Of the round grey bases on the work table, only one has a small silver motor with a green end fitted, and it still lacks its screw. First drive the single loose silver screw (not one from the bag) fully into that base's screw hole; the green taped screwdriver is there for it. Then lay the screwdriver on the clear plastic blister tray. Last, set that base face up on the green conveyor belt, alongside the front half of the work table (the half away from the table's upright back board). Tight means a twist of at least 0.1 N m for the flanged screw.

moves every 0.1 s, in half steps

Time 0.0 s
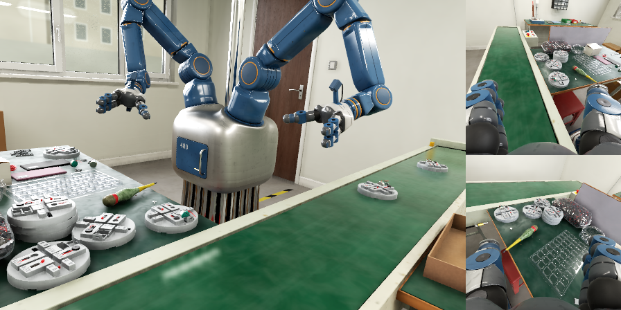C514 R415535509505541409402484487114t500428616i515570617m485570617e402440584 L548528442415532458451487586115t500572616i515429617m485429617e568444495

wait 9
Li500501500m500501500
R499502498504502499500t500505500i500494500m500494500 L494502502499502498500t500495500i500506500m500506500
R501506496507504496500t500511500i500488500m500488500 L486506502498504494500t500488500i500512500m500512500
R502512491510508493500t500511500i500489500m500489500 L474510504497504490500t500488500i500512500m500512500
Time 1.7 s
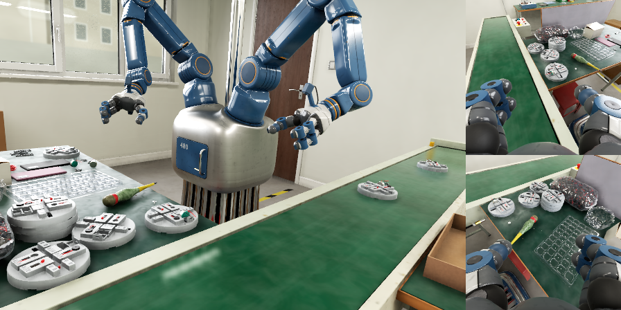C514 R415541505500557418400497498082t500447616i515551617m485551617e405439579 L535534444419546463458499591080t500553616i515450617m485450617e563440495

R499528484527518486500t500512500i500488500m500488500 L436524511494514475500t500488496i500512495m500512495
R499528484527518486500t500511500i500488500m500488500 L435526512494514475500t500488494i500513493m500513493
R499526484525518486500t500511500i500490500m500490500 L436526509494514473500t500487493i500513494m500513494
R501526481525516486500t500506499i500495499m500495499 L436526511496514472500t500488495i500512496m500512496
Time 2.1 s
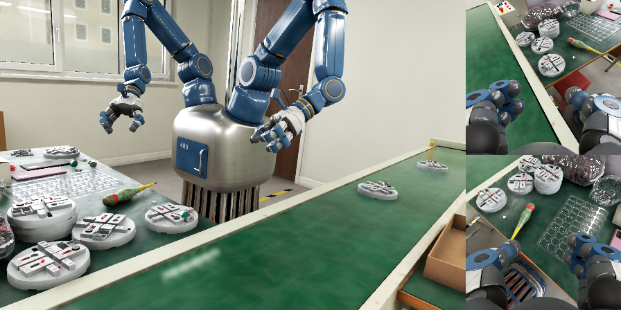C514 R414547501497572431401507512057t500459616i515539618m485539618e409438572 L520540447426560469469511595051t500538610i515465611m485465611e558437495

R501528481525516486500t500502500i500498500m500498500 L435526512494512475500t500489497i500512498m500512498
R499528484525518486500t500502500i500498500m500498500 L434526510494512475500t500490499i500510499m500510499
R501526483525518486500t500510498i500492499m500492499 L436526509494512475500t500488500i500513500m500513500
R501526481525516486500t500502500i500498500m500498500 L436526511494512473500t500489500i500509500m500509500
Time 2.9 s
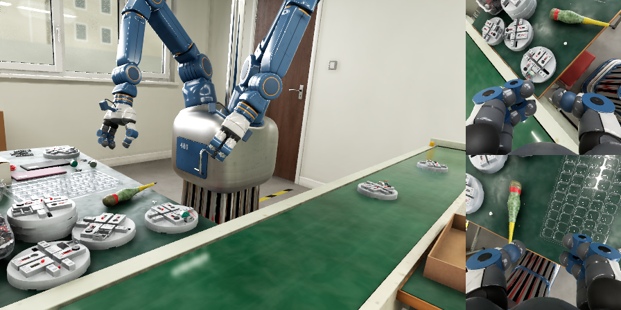C514 R415558493500592460410517539049t500464615i515535617m485535617e418441554 L491552451449582475496526596019t500522607i515480609m485480609e546437487

R499508496507506496500t500499501 L443524513497512476500t500499501i500501501m500501501
R499504498 L445522511495510476500t500499500i500501500m500501500
R500502500502500499500 L444522509494510479500t500496497i500504498m500504498
L444522507494512479500t500501501i500500501m500499501
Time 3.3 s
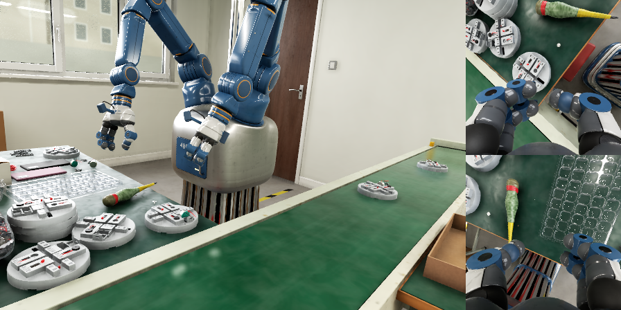C514 R414559493501593462411518541050t500463616i515536617m485536617e420442552 L479557453461589476509529595012t500518605i515483608m485483608e525436483

R500498500 L445524506495512476500t500497499i500503499m500503499
L450526507495512476500t500502503i500499502m500499502e374508519
L456528505496510480500t500500501i500501500m500501500e387516522
L464532505499510484500t500501502i500499501m500499501e408522515
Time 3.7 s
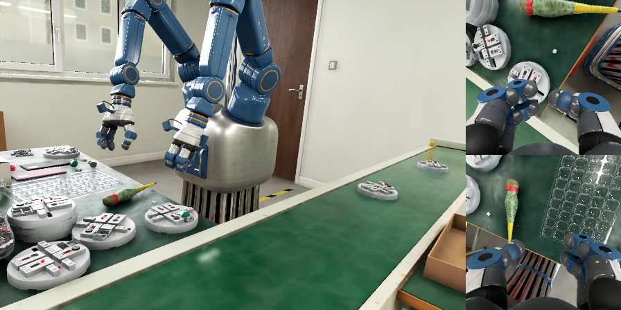C514 R414559493501593462411518541050t500463616i515536617m485536617e420442552 L469564455474594477522529593012t500518607i515484609m485483609e499438486

L474534504500508485500
L478534503500508485500
L480534502502508487500
L480534502502508487500
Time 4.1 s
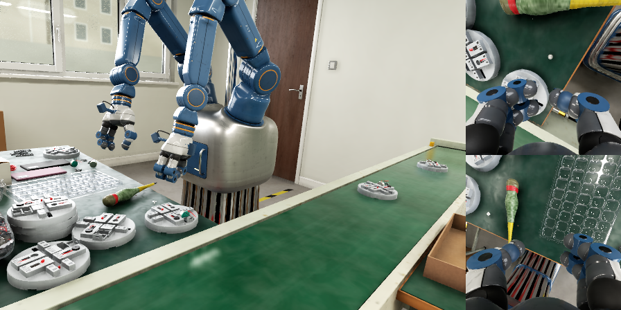C514 R414559493501593462411518541050t500463616i515536617m485536617e420442552 L464572455483596479530525592013t500518608i515483609m485483609e486445487

L482534501502508487500
L482530501501508489500
L486526502502506491500
L490520501500506492500
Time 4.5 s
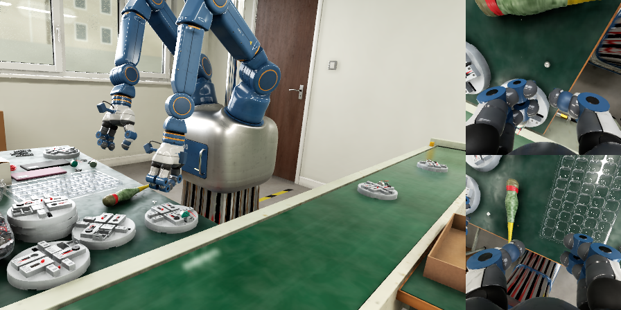C514 R414559493501593462411518541050t500463616i515536617m485536617e420442552 L460578455490598481537521590013t500518608i515483609m485483609e479451487

L492514500500504494500
L494508502
hold
hold
hold
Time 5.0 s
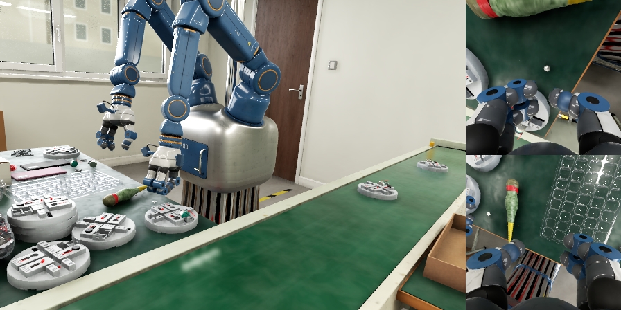C514 R414559493501593462411518541050t500463616i515536617m485536617e420442552 L459580455492598481539520590013t500518608i515483609m485483609e476453487

hold
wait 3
L498502501
L494506502
L489512505
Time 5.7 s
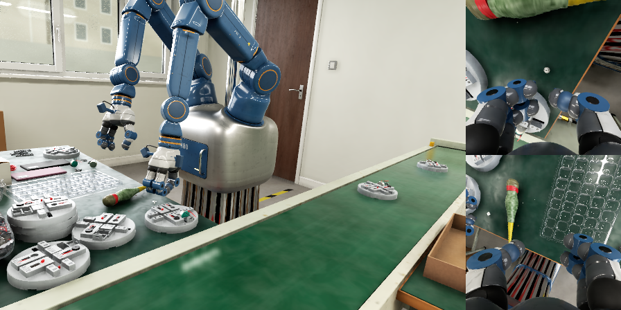C514 R414559493501593462411518541050t500463616i515536617m485536617e420442552 L458581455492598481539520590013t500518608i515483609m485483609e476454487

L485516507
L485518505
L487520504
L491518505
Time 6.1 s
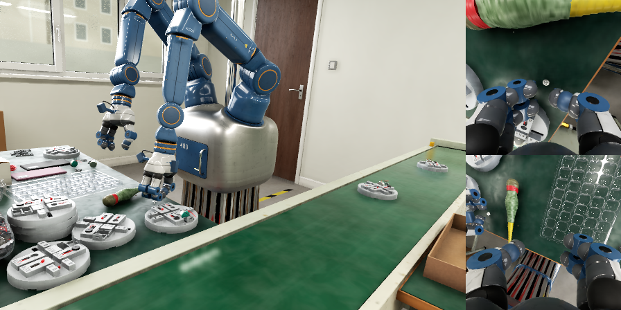C514 R414559493501593462411518541050t500463616i515536617m485536617e420442552 L455585457492598481539520590013t500518608i515483609m485483609e472458487

L495514504
L498510501
L500506500
hold
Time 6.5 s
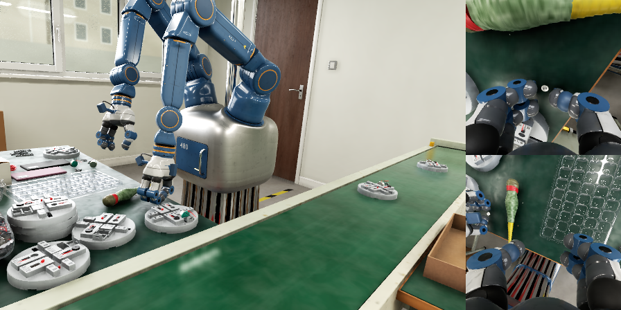C514 R414559493501593462411518541050t500463616i515536617m485536617e420442552 L455587457492598481539520590013t500518608i515483609m485483609e470460487

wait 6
L501502502
hold
L502502499
L502502499
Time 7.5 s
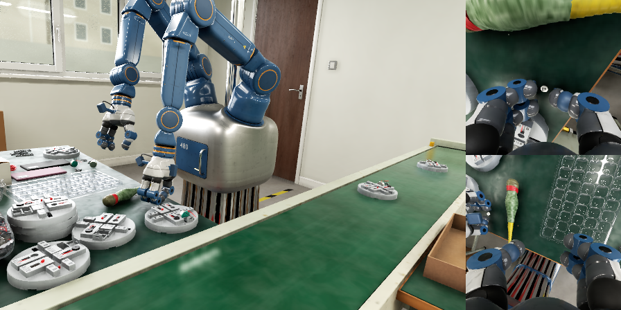C514 R414559493501593462411518541050t500463616i515536617m485536617e420442552 L455588457492598481539520590013t500518608i515483609m485483609e470460487

hold
hold
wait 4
L499500502
hold
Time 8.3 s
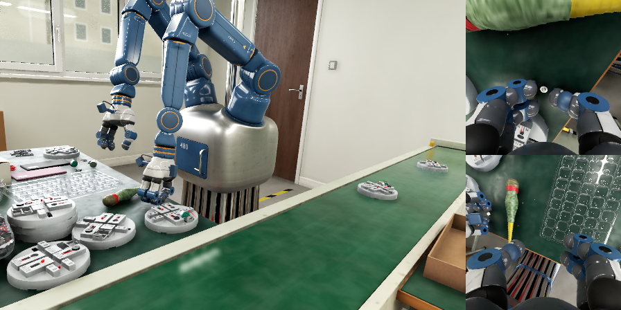C514 R414559493501593462411518541050t500463616i515536617m485536617e420442552 L455588457492598481539520590013t500518608i515483609m485483609e469461487

hold
L500498500
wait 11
Lt500495500i500504501m500504501
hold
Lt500495500i500505501m500505501
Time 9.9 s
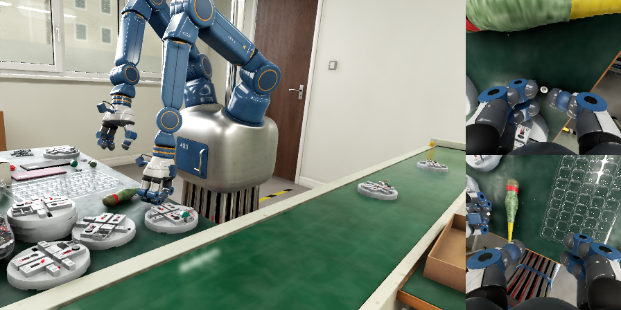C514 R414559493501593462411518541050t500463616i515536617m485536617e420442552 L455588457492598481539520590008t500516608i515485610m485485610e469461487

Lt500495500i500507502m500507502
Lt500495500i500507501m500507501
Lt500495500i500506500m500506500
Lt500499499i500502500m500502500
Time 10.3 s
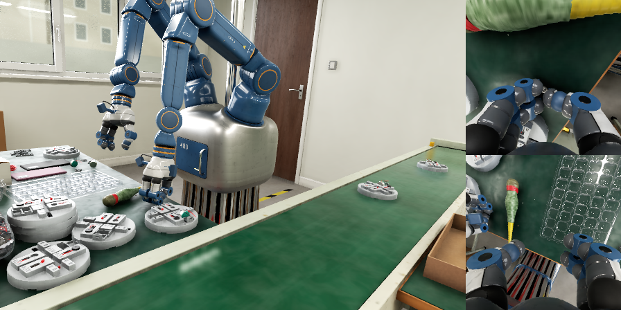C514 R414559493501593462411518541050t500463616i515536617m485536617e420442552 L455588457492598481539520590000t500510608i515491612m485491612e469461487

Lt500497498i500502499m500503499
Li500502499m500502499
hold
Lt500498499i500502499m500502499
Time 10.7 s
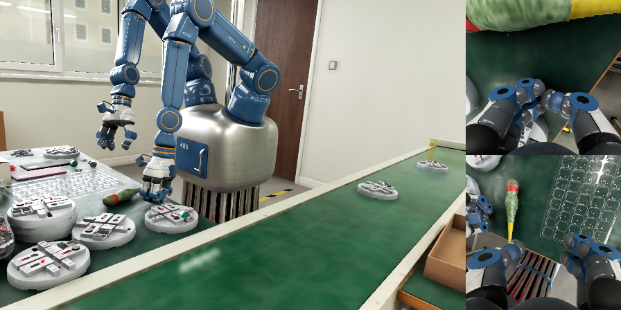C514 R414559493501593462411518541050t500463616i515536617m485536617e420442552 L455588457492598481539520590000t500508607i515493611m485493611e469460487

L502498499i500502499
L500496500
L500490500t500498499i500502499
L500480500
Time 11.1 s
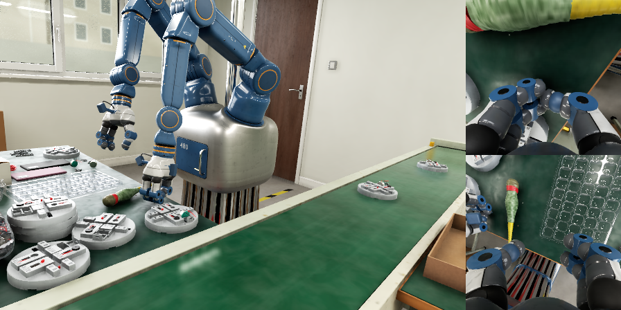C514 R414559493501593462411518541050t500463616i515536617m485536617e420442552 L455587457492598481539520590000t500508607i516494611m485494611e470460487

L502470499m500502499
L502462499500498500500
L503462497500492500500
L508472493500482500500t500498499
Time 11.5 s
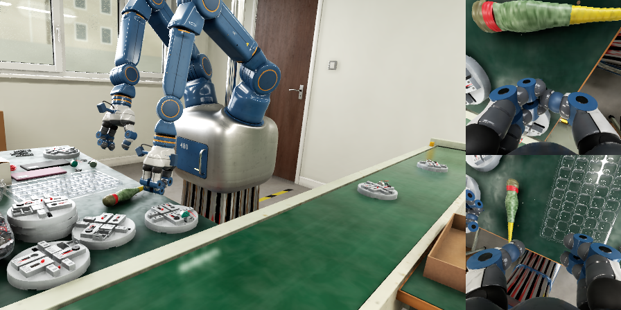C514 R414559493501593462411518541050t500463616i515536617m485536617e420442552 L455579456492598481536521591000t500507607i516494611m485494611e474453489

L512484490500474500500i499502498e514488498
L514492485500468500500
L516498483500464500500
L516498485500462500500
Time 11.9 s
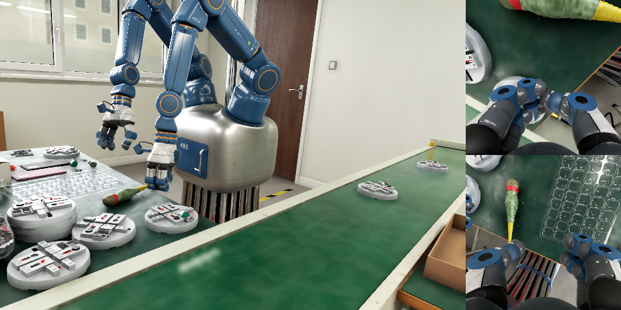C514 R414559493501593462411518541050t500463616i515536617m485536617e420442552 L458577453497598480514520597000t500507607i516494610m485494611e476452488

L516498485500462500500e506502492
L516498485499464498500e509504489
L516500485499464498500e510504486
L516500485500462500500e509504489
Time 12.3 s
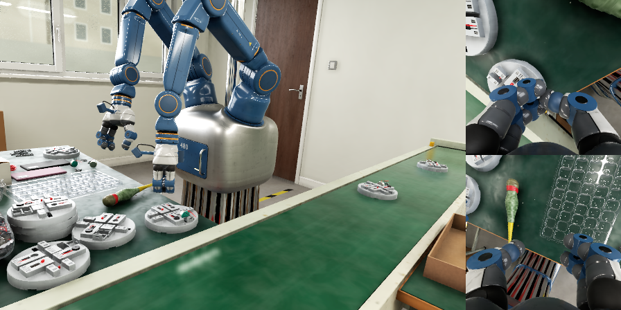C514 R414559493501593462411518541050t500463616i515536617m485536617e420442552 L461577450503598480487521597000t500507607i516494610m485494611e478453486

L516498483500462500500e509504489
L516498485500464500500e512504486
L516498485500464500500e516504485
L518500484500462500500e518506484
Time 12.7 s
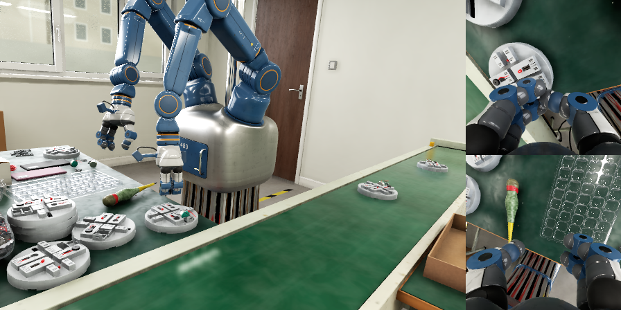C514 R414559493501593462411518541050t500463616i515536617m485536617e420442552 L465577446509598482459520589000t500507607i516494610m485494611e481454483

L518500484500462500500e514506485
L514498483500464500500e516506485
L514502485500466500500e516508483
L513504488498472501500e512510486
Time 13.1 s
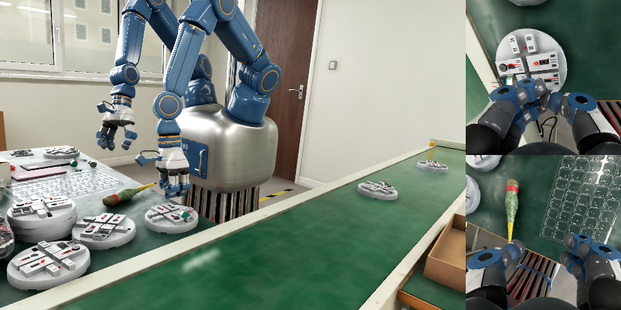C514 R414559493501593462411518541050t500463616i515536617m485536617e420442552 L468577443513598485436520574000t500507607i516494610m485494611e484455479

L510508493500480500500e509510487
L507512496500488500500e505514488
L501512498500494500500e502512491
L502510499
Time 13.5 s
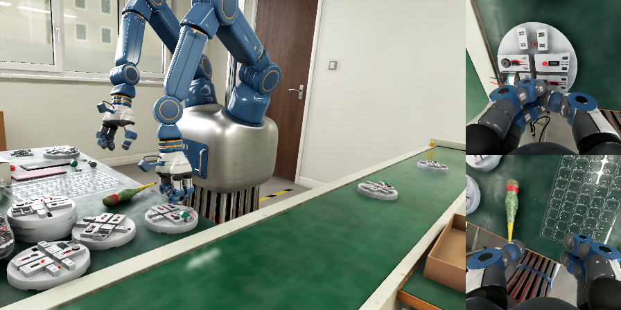C514 R414559493501593462411518541050t500463616i515536617m485536617e420442552 L470580441515598486429521567000t500507607i516494610m485494611e485458476

L502506499
hold
hold
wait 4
L499502502
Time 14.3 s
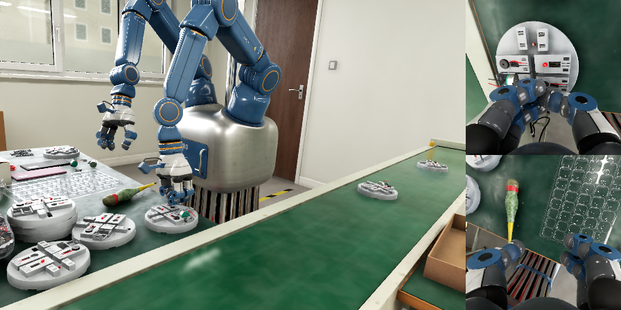C514 R414559493501593462411518541050t500463616i515536617m485536617e420442552 L470580441515598486429521567000t500507607i516494610m485494611e485459476

L499504502
L498506501
L498508501
L498506501
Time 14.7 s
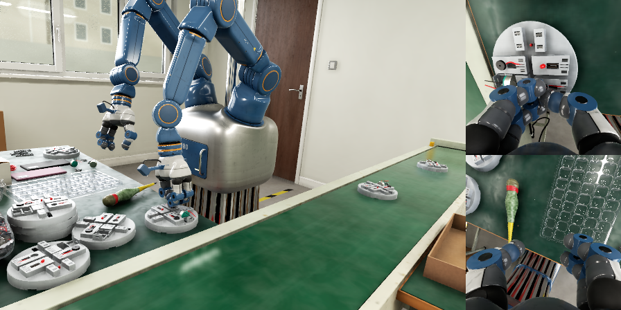C514 R414559493501593462411518541050t500463616i515536617m485536617e420442552 L469582442515598486429521567000t500507607i516494610m485494611e484460476

L500504500
hold
hold
hold
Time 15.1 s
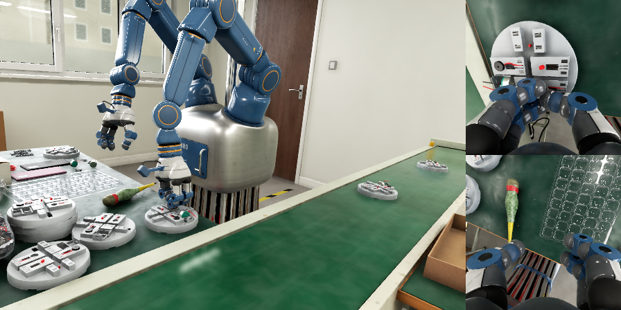C514 R414559493501593462411518541050t500463616i515536617m485536617e420442552 L469582441515598486429521567000t500507607i516494610m485494611e484460476

hold
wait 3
L502502499
hold
L504502499
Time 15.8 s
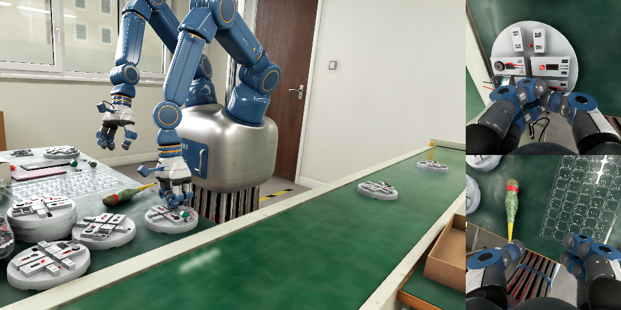C514 R414559493501593462411518541050t500463616i515536617m485536617e420442552 L469582441515598486429520567000t500507607i516494610m485494611e484460476

hold
L504502499
hold
Lt500499500i499501500m500501499
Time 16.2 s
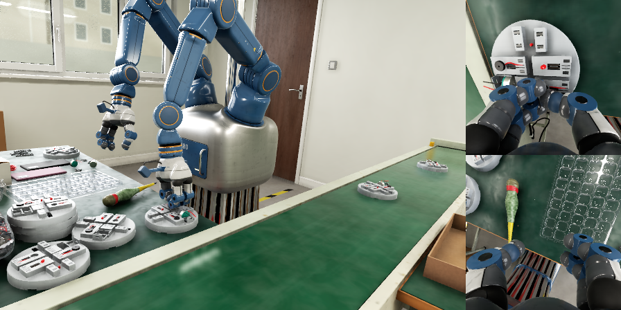C514 R414559493501593462411518541050t500463616i515536617m485536617e420442552 L470583441515598486429520567000t500507607i516494610m485494611e484460476

Lt500498499i499502499m500502498
hold
Lm500502499
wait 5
L499502498
Lt500501499i499500499m500500498
Lt500505501i499496500m500496499
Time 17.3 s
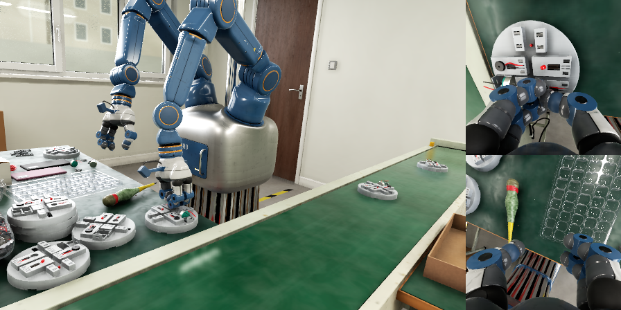C514 R414559493501593462411518541050t500463616i515536617m485536617e420442552 L470583441515598486429521567000t500507607i516494610m485494611e484460475

Lt500507501i499493499m500492499
Lt500508502i499493500m500492501
Lt500508502m500495500
Lt500507502i500497500
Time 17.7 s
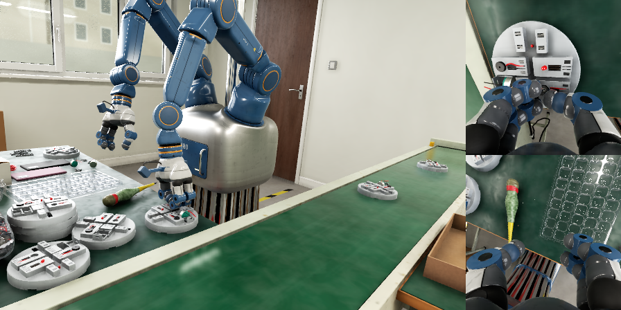C514 R414559493501593462411518541050t500463616i515536617m485536617e420442552 L470583441515598486429521567001t500512606i515488609m484488610e485460475

Lt500507503
hold
L501500502t500506504
L499498502t500509504i500496500m500496500
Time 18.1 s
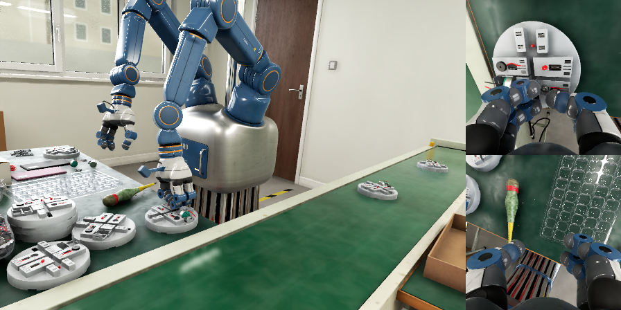C514 R414559493501593462411518541050t500463616i515536617m485536617e420442552 L470582441515598486429521567005t500515606i515487609m484487609e485460475

L499494502t500513503i500493500m500493500
L501488502t500513503
L500482500t500511501
L500476500t500503500
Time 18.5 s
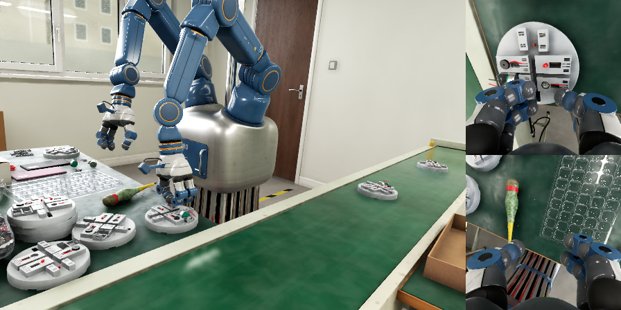C514 R414559493501593462411518541050t500463616i515536617m485536617e420442552 L470580441515598486429520567023t500527609i515481609m484481609e486458476

L501480502t500497499
L498486501t500494499
L500492500
hold
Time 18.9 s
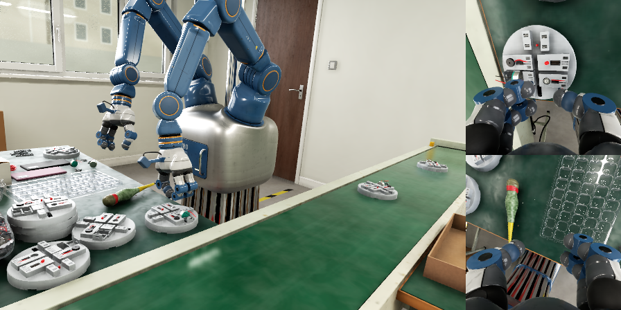C514 R414559493501593462411518541050t500463616i515536617m485536617e420442552 L470577441515598486429520567021t500523608i515480609m484480609e487456477

hold
hold
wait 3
L500496500500496500500t500505500i500494500m500494500
L500492500498490501500t500511500i500489500m500489500
